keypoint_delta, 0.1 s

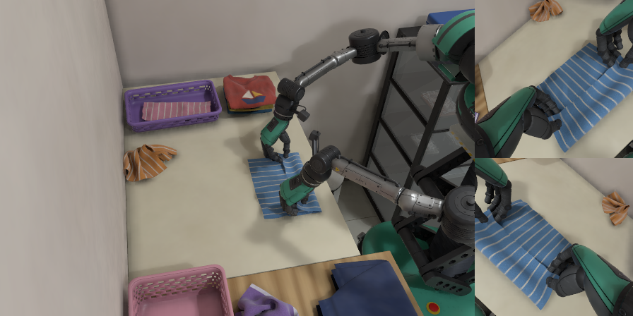R 141 991 1032, 36 93 -2, -87 33 -38, 7, tips 15 36 124, 21 58 125, 4 58 125, -12 58 122, -28 60 110. L 175 986 845, 31 94 16, 95 -31 -3, 9, tips 15 -35 124, 21 -60 125, 4 -59 125, -13 -59 122, -28 -60 109. Base. Camera 1772, 0 69 72, 100 0 0

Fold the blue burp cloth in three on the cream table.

R509497502485509497463507488t500492500i500507500m500507500r500508500l501507500 L509497502486509497462507498t500508500i500493500m500492500r500492500l500492500 B500500500
